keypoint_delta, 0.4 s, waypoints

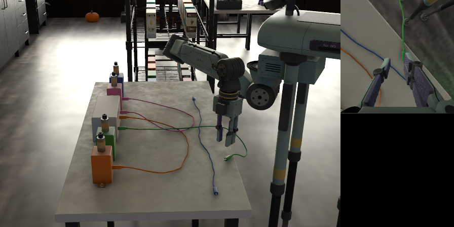R 187 717 1435, -2 100 -1, 77 1 -64, 30. Base. Camera 793, 0 40 92, 100 0 0

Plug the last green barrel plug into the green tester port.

R518502492500501497502500500 B500500500
